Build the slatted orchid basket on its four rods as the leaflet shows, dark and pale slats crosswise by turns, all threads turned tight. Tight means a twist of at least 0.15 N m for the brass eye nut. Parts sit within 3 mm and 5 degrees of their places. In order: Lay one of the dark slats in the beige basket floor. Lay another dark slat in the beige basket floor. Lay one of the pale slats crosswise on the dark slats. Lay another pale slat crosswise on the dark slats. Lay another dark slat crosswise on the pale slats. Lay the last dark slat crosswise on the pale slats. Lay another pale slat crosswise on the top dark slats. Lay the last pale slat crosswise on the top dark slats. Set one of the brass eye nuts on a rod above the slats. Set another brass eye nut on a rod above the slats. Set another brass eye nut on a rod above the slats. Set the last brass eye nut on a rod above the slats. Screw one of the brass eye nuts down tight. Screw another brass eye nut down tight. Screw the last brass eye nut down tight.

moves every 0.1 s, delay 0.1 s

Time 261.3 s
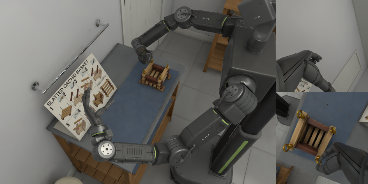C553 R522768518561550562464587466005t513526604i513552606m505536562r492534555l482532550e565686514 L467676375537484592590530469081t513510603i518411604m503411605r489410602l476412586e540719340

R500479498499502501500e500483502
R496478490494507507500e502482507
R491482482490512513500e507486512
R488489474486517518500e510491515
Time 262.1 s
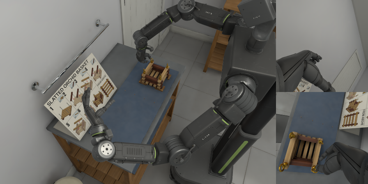C553 R516760505555576535433565464005t512526604i513552606m505536562r492534555l482532550e570678522 L467676375537484592590530469081t513510603i518411604m503411605r489410602l476412586e540718340

R488499471490518523500
R492504479493513517500
R496508487496508511500
R499509495
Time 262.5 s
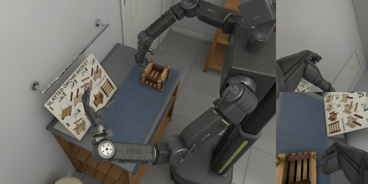C553 R511761497542589519416546472005t512526604i513552606m505536562r492534555l482532550e573677525 L467676375537484592590530469081t513510603i518411604m503411605r489410602l476412586e540718340

R501506498
R501503500
hold
hold
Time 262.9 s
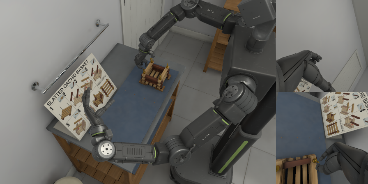C553 R511763495539591516413542474005t512526604i513552606m505536562r492534555l482532550e573679525 L466676375537484592590530469081t513510603i518411604m503411605r489410602l476412586e540718340

hold
R502505499499499500500
R502512499499498500500
R502517499
R502517500499503500500
